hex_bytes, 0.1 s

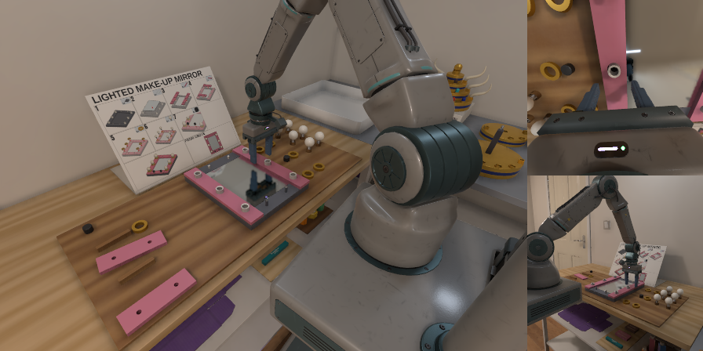R -8 477 765, 0 100 0, -70 1 -72, 58. Base. Camera 534, 0 59 81, 100 0 0

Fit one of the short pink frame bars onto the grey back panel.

82788C7977F27E675678E800800800
